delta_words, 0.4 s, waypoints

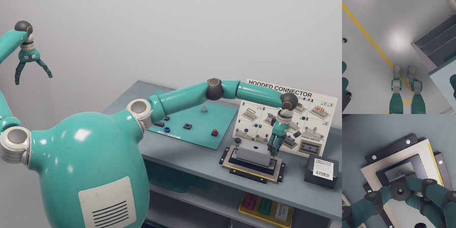R 483 911 1146, -1 100 -1, -70 -1 -71, 16, tips 0 -17 144, 12 17 146, -12 15 146. L -613 758 1429, 0 100 0, 89 0 46, 126, tips 0 75 145, 12 -74 147, -12 -74 147. Base. Camera 1031, 2 55 84, 100 -4 0

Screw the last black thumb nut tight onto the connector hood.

R right 2 near 1 cw 50 close 15t500517493i500484494m500487495 B500500500
